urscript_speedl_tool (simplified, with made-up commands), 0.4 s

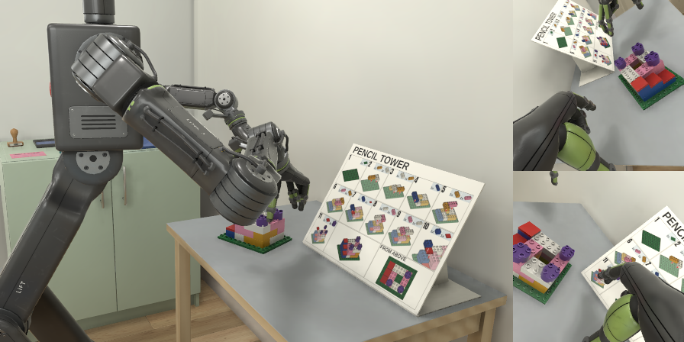R 79 418 1204, 1 100 0, 62 -1 78, 96, tips 15 -11 123, 24 106 124, 6 106 125, -9 40 65, -21 39 59. L -14 405 1534, 1 100 0, -78 1 63, 72, tips 15 12 123, 15 -105 124, 6 -44 74, -10 -40 66, -21 -39 60. Base. Camera 549, 1 26 97, 100 -3 0

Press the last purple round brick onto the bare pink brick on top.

right: speedl(in_tool([-0.135, -0.140, -0.023, 0.00, 0.02, 0.00]), a=5)
right: rq_move(0)
right: set_thumb([0.000, 0.000, 0.000])
right: set_index([0.000, 0.000, 0.000])
right: set_middle([0.000, 0.000, 0.000])
right: set_ring([0.000, 0.000, 0.003])
right: set_little([0.000, 0.000, 0.000])
left: speedl(in_tool([0.000, 0.000, 0.000, 0.00, 0.00, 0.00]), a=5)
left: rq_move(64)
left: set_thumb([0.000, 0.000, 0.000])
left: set_index([0.000, 0.000, 0.000])
left: set_middle([0.000, 0.000, 0.000])
left: set_ring([0.000, 0.000, 0.000])
left: set_little([0.000, 0.000, 0.000])
set_base([0.000, 0.000, 0.000])
